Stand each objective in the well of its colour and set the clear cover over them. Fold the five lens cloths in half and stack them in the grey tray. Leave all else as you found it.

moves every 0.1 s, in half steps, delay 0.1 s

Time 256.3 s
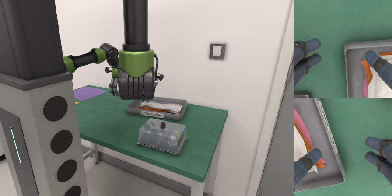C520 R503581481500600500451500413059t500462646i512538647m488538647e493533380 L462581504500600500548500588059t500539646i512462647m488463647e388532432

hold
L499498498500502500500
L498498497
hold
hold
L499500498
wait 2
B499502500
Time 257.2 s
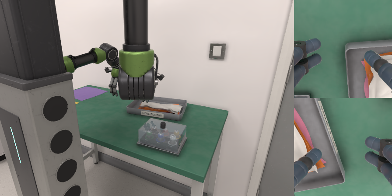C520 R503581481500600500451500413059t500462646i512538647m488538647e493533380 L461581504500600500549500587059t500539646i512462647m488463647e388531432

B496509500
B492518501
B487528502
B483537502
B479546502
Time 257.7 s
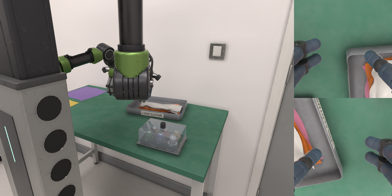C520 R494581482500600500451500413059t500462646i512538647m488538647e482533382 L453581505499600500549500587059t500539646i512462647m488463647e376531433

B476553502
B473558503
B472561503
B470564503
B470565503
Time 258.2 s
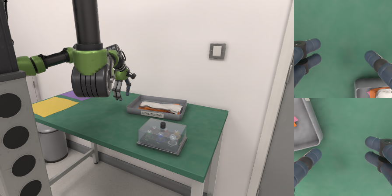C520 R462581488500600500452500412059t500462646i512538647m488538647e449533387 L420581510500600500548500588059t500539646i512462647m488463647e343531438

B470565503
B472562504
B473559503
B475553503
B478547502
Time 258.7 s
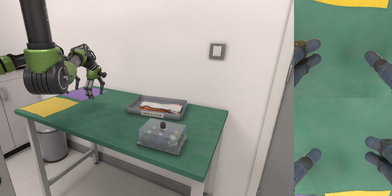C520 R425581494500600500453500412059t500462646i512538647m488538647e415533393 L383581516500600500547500588059t500539646i512462647m488463647e309531442

B482539502
L505498496 B486530501
B490521501
B495511501
hold
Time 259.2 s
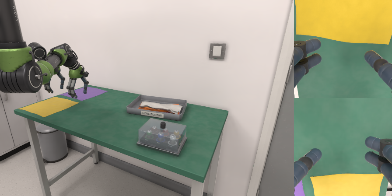C520 R406581496501600500454500411059t500462646i512538647m488538647e400533395 L364581518500600500546500589059t500539646i512462647m488463647e293531444

hold
hold
hold
hold
hold
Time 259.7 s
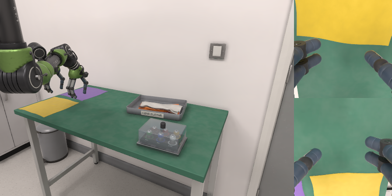C520 R407581496500600500454500411059t500462646i512538647m488538647e400533395 L365581518500600500546500589059t500539646i512462647m488463647e293531444

B500504500
B499514500
B499528500
B498541499
B498551499
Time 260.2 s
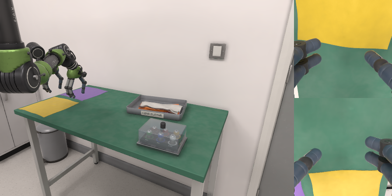C520 R402581499499600500454500411059t500462646i512538647m488538647e392533400 L360580521499600500546500589059t500539646i512462647m488463647e285531449

B497558500
B497561500
B496560500
B497555499
B498546500
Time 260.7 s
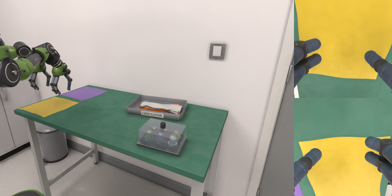C520 R374581515500600500454500411059t500462646i512538647m488538647e365533414 L332581536500600500547500589059t500539646i512462647m488463647e258531463

B499534500
B499520500
hold
hold
hold
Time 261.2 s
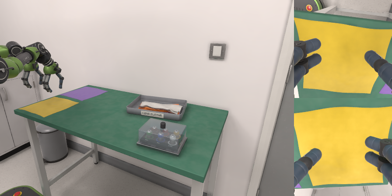C520 R363581521500600500453500412059t500462646i512538647m488538647e357533418 L321581542500600500547500588059t500539646i512462647m488463647e250532468

hold
hold
hold
hold
hold
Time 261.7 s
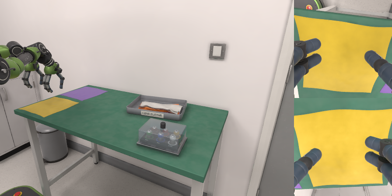C520 R364581520500600500453500411059t500462646i512538647m488538647e357533419 L322581542500600500547500588059t500539646i512462647m488463647e250531468

hold
R503514495 L505512496
R506528495500502500500 L508528497500502500500
R509548493 L512548496
R512558493 L513560495498502501500
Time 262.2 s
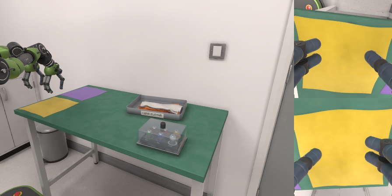C520 R364584520500600500453500412059t500462646i512538647m488538647e357533418 L323584542500600500547500588059t500539646i512462647m488463647e250532469

R514570492500502500500 L515568496498502501500
R512572493501504502500 L515572496498502501500
R509570493 L512570496
R508564494 L509564495
R503556495 L505556496
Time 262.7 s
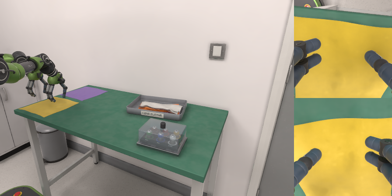C520 R367598519499600500451499413059t500462646i512538647m488538647e357533418 L326598541499600499548502588059t500539646i512462647m488463647e253532471

R500550497 L502550499
R499540498 L500542500
R499534498 L499534498
R500526497 L500524497
R500520497 L500518497
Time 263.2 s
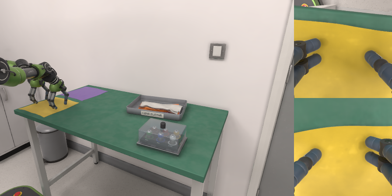C520 R367608519499600500451500413059t500462646i512538647m488538647e357533419 L326608541499600499548502588059t500539646i512462647m488463647e254532472

R499514498 L499514498500502500500
R500510500 L499510498
Ri500499500m500499500 L499506498
L499506498
R499506498
